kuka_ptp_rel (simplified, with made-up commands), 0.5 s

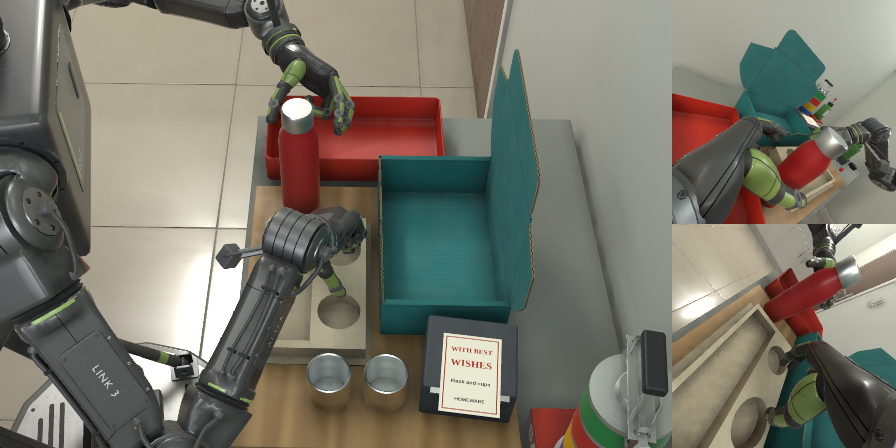R joints 28 39 -34 124 56 -75 -32, 422 -116 73, 33 -7 -94, 19 98 0, 66, tips 15 6 125, 24 87 125, 6 88 125, -10 40 66, -21 39 60. L joints 20 55 -33 107 127 -42 6, 409 115 142, -34 -90 -26, -94 35 -1, 88, tips 15 5 124, 24 -98 126, 6 -98 125, -10 -40 66, -21 -39 60. Torso joints 458. Camera 287 -858 1086, 11 63 -77, 99 -17 0

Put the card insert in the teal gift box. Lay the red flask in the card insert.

R: PTP_REL {A1 -1.67, A2 -0.12, A3 -0.80, A4 -0.70, A5 -1.82, A6 2.04, A7 -0.98}
R: GRIP(66.7)
L: PTP_REL {A1 -0.92, A2 -1.87, A3 -1.80, A4 0.63, A5 -2.40, A6 2.25, A7 -0.17}
L: GRIP(87.8)
